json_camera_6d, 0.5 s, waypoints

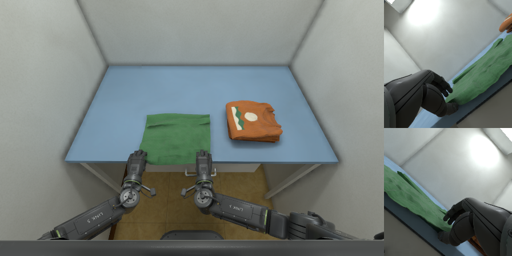R 33 133 740, 0 -12 99, 0 -99 -12, 23, tips 13 20 104, 18 55 105, 3 56 105, -10 57 102, -23 56 91. L -206 132 740, 0 -11 99, 1 99 11, 22, tips 13 -21 105, 18 -56 105, 3 -56 105, -10 -57 102, -24 -58 92. Base. Head 0 54. Camera 1499, 0 -58 -81
{"right": {"position": [0.033, 0.133, 0.740], "rotation": [-1.000, 0.005, -0.001, -0.005, -0.993, -0.116], "gripper": 0.023, "thumb": [0.013, 0.020, 0.104], "index": [0.018, 0.055, 0.105], "middle": [0.003, 0.056, 0.105], "ring": [-0.010, 0.057, 0.102], "little": [-0.023, 0.056, 0.091]}, "left": {"position": [-0.206, 0.132, 0.740], "rotation": [1.000, -0.006, 0.004, 0.006, 0.994, 0.110], "gripper": 0.022, "thumb": [0.013, -0.021, 0.105], "index": [0.018, -0.056, 0.105], "middle": [0.003, -0.056, 0.105], "ring": [-0.010, -0.057, 0.102], "little": [-0.024, -0.058, 0.092]}, "base": [0.000, 0.000, 0.000], "head": [0.000, 0.951]}

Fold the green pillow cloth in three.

{"right": {"position": [0.032, 0.140, 0.741], "rotation": [-1.000, 0.003, -0.001, -0.002, -0.994, -0.112], "gripper": 0.006, "thumb": [0.013, 0.029, 0.104], "index": [0.018, 0.045, 0.105], "middle": [0.003, 0.047, 0.105], "ring": [-0.010, 0.047, 0.102], "little": [-0.023, 0.046, 0.091]}, "left": {"position": [-0.206, 0.141, 0.740], "rotation": [1.000, -0.007, 0.004, 0.006, 0.995, 0.104], "gripper": 0.003, "thumb": [0.012, -0.032, 0.105], "index": [0.018, -0.046, 0.105], "middle": [0.004, -0.046, 0.105], "ring": [-0.010, -0.047, 0.102], "little": [-0.023, -0.048, 0.092]}, "base": [0.000, 0.000, 0.000], "head": [0.000, 0.951]}
